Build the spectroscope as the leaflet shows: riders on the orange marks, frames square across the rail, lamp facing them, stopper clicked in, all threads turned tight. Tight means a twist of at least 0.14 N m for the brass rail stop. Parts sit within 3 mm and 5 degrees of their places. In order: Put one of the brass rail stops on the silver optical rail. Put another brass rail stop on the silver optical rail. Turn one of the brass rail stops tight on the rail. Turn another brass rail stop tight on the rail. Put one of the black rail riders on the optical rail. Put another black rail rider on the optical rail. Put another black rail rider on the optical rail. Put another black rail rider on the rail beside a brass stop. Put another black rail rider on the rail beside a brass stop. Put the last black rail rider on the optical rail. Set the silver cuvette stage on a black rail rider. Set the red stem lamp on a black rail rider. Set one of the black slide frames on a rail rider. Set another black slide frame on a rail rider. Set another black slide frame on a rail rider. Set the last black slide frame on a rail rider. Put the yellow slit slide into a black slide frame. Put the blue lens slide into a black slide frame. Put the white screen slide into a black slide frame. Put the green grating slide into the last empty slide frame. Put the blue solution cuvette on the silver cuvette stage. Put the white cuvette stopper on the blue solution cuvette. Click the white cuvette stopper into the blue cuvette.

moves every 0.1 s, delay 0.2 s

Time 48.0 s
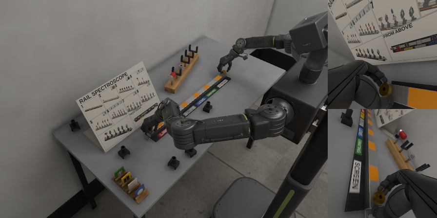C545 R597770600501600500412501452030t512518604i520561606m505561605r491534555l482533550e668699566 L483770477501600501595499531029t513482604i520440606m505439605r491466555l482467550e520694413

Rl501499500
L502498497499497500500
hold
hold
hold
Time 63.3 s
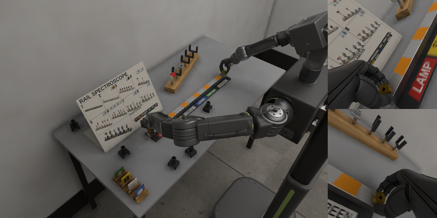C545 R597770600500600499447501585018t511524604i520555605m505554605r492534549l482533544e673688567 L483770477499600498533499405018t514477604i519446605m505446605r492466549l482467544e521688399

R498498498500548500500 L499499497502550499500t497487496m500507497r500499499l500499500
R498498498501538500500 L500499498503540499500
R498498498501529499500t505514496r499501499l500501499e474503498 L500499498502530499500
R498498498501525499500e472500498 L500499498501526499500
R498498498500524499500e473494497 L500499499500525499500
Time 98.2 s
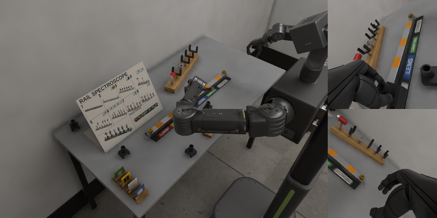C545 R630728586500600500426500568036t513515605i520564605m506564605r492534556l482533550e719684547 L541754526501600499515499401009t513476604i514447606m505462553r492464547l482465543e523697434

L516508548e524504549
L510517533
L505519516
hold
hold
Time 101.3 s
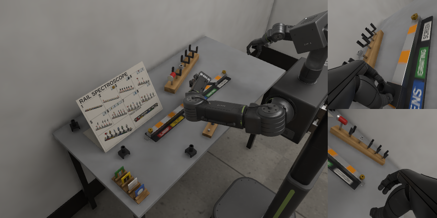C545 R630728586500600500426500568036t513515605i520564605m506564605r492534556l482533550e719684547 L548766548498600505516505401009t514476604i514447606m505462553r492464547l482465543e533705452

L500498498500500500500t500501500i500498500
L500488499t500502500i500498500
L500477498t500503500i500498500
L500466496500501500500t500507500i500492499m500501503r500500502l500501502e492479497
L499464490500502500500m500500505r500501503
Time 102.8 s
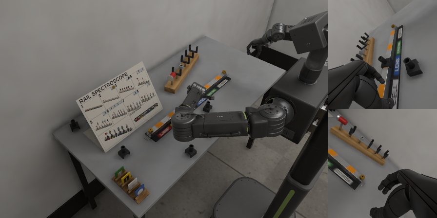C545 R630728586500600500426500568036t513515605i520564605m506564605r492534556l482533550e720684547 L542755505498600503489503401021t512484604i513437605m505464562r492466555l482467548e520694411

L489503426498514499500
L489503426498513499500
L489504426498513499500
L489504426498514499500
L490504429498514499500
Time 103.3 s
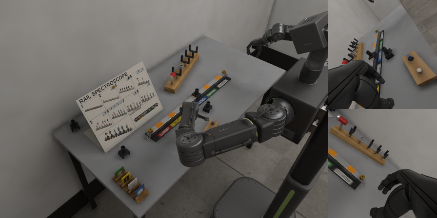C545 R630728586500600500426500568036t513515605i520564605m506564605r492534556l482533550e719684547 L537756474499600502470501405021t512484604i513437605m505464562r492466555l483467550e526690381

L491505435498512499500
L493510450499509499500
L495515467499506500500
L498514483
L499508493
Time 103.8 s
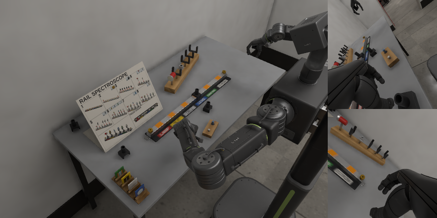C545 R630728586500600500426500568036t513515605i520564605m506564605r492534556l482533550e719684547 L533759450500600501455501411021t512484604i513437605m505464562r492466555l483467550e537687364

L500503497
hold
hold
hold
hold
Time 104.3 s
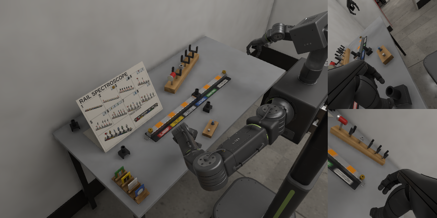C545 R630728586500600500426500568036t513515605i520564605m506564605r492534556l482533550e719684547 L533762448499600500454500411021t512484604i513437605m505464562r492466555l483467550e537687363

hold
L501499501
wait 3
L501508499500500499500
L501516499
L501522499
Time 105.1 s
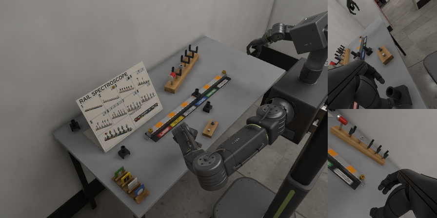C545 R630728586500600500426500568036t513515605i520564605m506564605r492534556l482533550e719684547 L533762449499600500454500411021t512484604i513437605m505464562r492466555l483467550e537687364

L501522500
L501516499
hold
hold
hold
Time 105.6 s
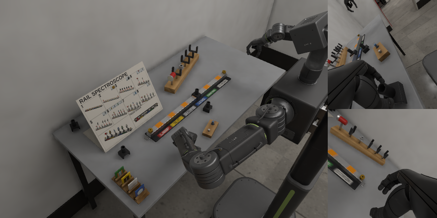C545 R630728586500600500426500568036t513515605i520564605m506564605r492534556l482533550e719684547 L533770449501600500454500411021t512484604i513437605m505464562r492466555l483467550e535689367

hold
Lt500496500i500504500
hold
Lt500496500i500504500
Lt500497500i500504500
Lt500497500i500504500
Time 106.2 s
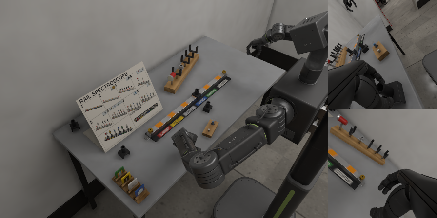C545 R630728586500600500426500568036t513515605i520564605m506564605r492534556l482533550e719684547 L533770449500600500454500411016t512481604i513441605m505464562r492466555l483467550e535689366

Lt500497500i500504500
Lt500497500i500505500
Lt500496500i500505500
Lt500501500i500501500
Lt501495499i501506498m500500499l500500499
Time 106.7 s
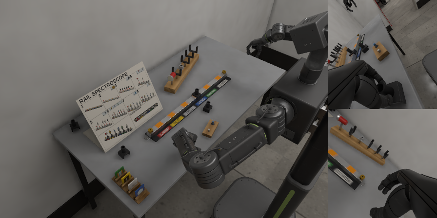C545 R630728586500600500426500568036t513515605i520564605m506564605r492534556l482533550e719684547 L533770449500600500454500411010t513477604i513445606m505464562r492466555l483467550e535689366

Lt501489497i502512496m500500497r500500497l500500498
Lt501485496i502514495
Lm500500497l500500498
L500497499t501485496i502514496m500500497r500500498l500500498
L501490503r500500498
L503480508m500500497r500500498l501500498
L507475523i502514495r499500498
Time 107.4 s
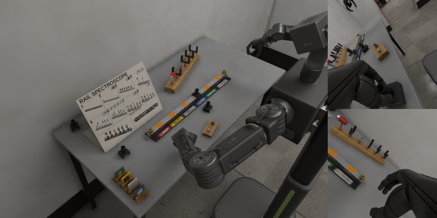C545 R630728586500600500426500568036t513515605i520564605m506564605r492534556l482533550e719684547 L533770448500600500454500411008t513476604i513447605m505464558r492466552l482467547e535689366

L513476541500499500500e482499526
L517479559m500500498r500500498l500500498
L520482568500498500500
L521483571500498500500
L521483572501497500500m500499499r500499499l500499499
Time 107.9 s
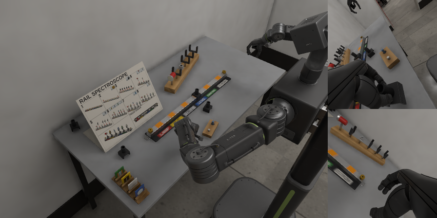C545 R630728586500600500426500568036t513515605i520564605m506564605r492534556l482533550e719684547 L537761463500600500455500411008t513476604i513447605m505464555r492466549l482467545e528689378

L522483572e480499570
L522483572501498500500
L521484572501498500500
L521483572501497500500t502485495m500499499r499499499l500499499
L520484570
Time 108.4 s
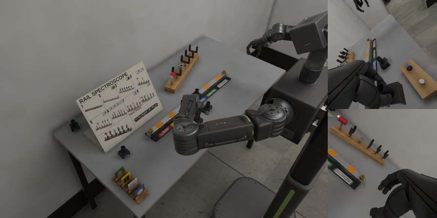C545 R630728586500600500426500568036t513515605i520564605m506564605r492534556l482533550e719685547 L546754494500600499457499410009t513476604i513447605m505463553r492465548l482466543e519689408

L520484566501498501500e508497566
L519486563501498501500e512496562
L519488563e517498561
L518490563502497500500e522501562
L518491564e527502561
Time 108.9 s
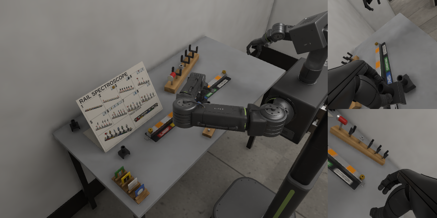C545 R630728586500600500426500568036t513515605i520564605m506564605r492534556l482533550e720684547 L554748524500600499460499408009t513476604i513447605m505462552r491464547l482465543e523688436

L518497563501497500500e532506559
L518507561e537511556
L516517557501498501500e542519554
L515526554502498501500e547524550
L512531543e545531539
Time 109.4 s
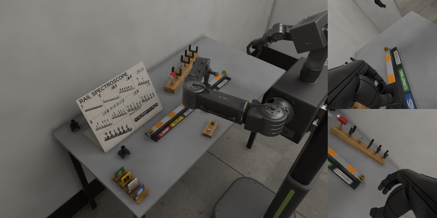C545 R630728586500600500426500568036t513515605i520564605m506564605r492534556l482533550e720684547 L561747551500600499463499407009t513476604i513447605m505462552r491464547l482465543e536691461

L508533528e537531527
L504528513
L501517503
hold
hold
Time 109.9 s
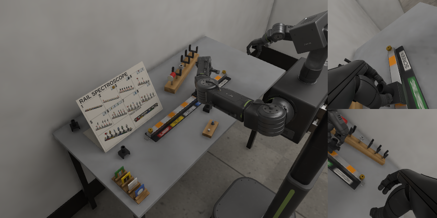C545 R630728586500600500426500568036t513515605i520564605m506564605r492534556l482533550e719684547 L565759566500600499464500407009t513476604i513447605m505462552r491464547l482465543e550701472

hold
hold
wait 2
L500499497
hold
hold
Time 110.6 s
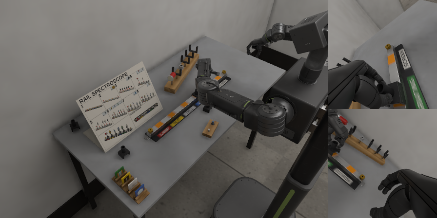C545 R630728586500600500426500568036t513515605i520564605m506564605r492534556l482533550e719684547 L565760566500600500464500407009t513476604i513447605m505462552r491464547l482465543e550702472

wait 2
L501500498501498499500
L502502498502497498500
L502504498
L501505498
L500506498
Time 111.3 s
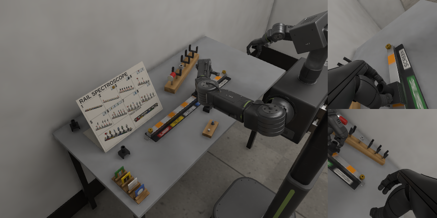C545 R630728586500600500426500568036t513515605i520564605m506564605r492534556l482533550e719684547 L566761566501600501466502406009t513476604i513447605m505462552r491464547l482465543e549702471

L500506499
L500506499
L500506498
L500506498
L501505498
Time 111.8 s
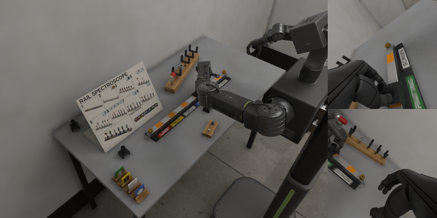C545 R630728586500600500426500568036t513515605i520564605m506564605r492534556l482533550e719684547 L566764566501600502467502406009t513476604i513447605m505462552r491464547l482465543e550704471

L501503498
hold
hold
Lt501489497i501511497
Lt500496499i500504499
Lt500501500i500499500
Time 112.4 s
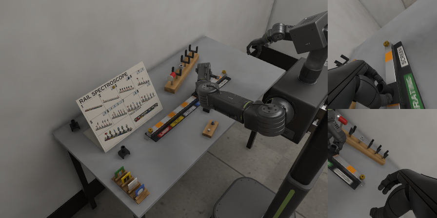C545 R630728586500600500426500568036t513515605i520564605m506564605r492534556l482533550e719684547 L566766566501600502467502406010t512477604i513446606m505462552r491464547l482465543e551705471

L500498498t500501500
L500488498t500502500i500499500
L500477498t500502500i500498500
L498466496500499500500t500506500i500494500m500501502r500500501l500501501
L493464491500498500500t500507500i500493500m500501505r500502503
L481473479500493500500t500504500m500502506r500501505l500502504e473481482
L469485466500489499500m500501506r500501503e464483469
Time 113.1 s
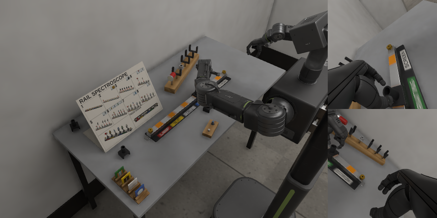C545 R630728586500600500426500568036t513515605i520564605m506564605r492534556l482533550e719684547 L564755565501600502468502405020t512483604i513439606m505463556r491466549l481466544e547700470

L459495456499486499500m500500505r500500502
L456499452499485499500r500500502l501501502
L455500451499484499500l501501502
L456501451499484499500m500500501r500500502
L454501450499483500500r500500502l500500501e475493453
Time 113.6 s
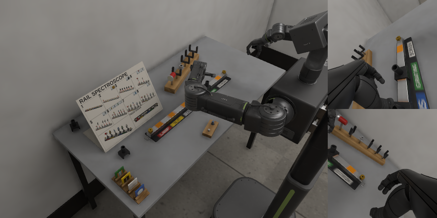C545 R630728586500600500426500568036t513515605i520564605m506564605r492534556l482533550e719684547 L549753549501600502486502401021t512484604i513437606m505463562r491466553l482468548e531695453

L452502449499483500500l500500501e478492450
L450502447499482500500r500500502
L449503445499482499500
L448503444499482500500l500499501
L448503444499482500500
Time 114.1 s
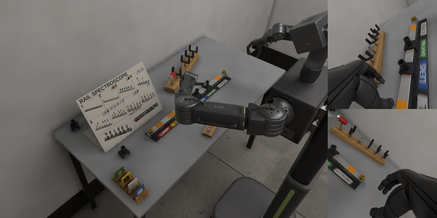C545 R630728586500600500426500568036t513515605i520564605m506564605r492534556l482533550e720684547 L529754528501600502512502401021t512484604i513437606m505463562r491466555l482468549e522692431

L448503445499481500500e495497451
L448502445499481500500e497494455
L448502445499481500500
L448502445499482500500
L448502445499482500500
